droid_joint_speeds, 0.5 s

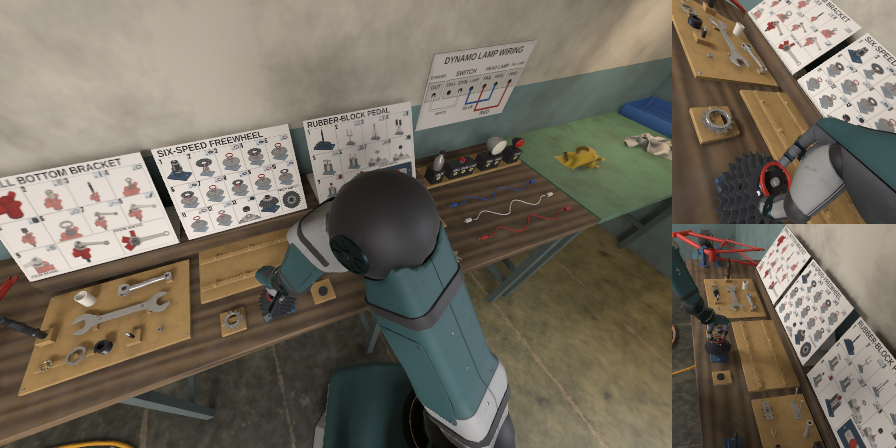R joints -53 28 129 -15 1, 333 394 93, 0 1 -100, 60 80 1, 28, tips 14 15 124, 15 70 126, 6 45 63. Torso joints 669. Base. Camera 17 181 796, 64 7 -77, 10 -99 0

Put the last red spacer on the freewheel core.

[0.00, 0.04, 0.00, -0.05, -0.02, 0.87, 0.000, 0.000, 0.000, 0.000, 0.000, 0.000, 0.000, 0.000, 0.000, 0.000, 0.000, 0.000, 0.000]
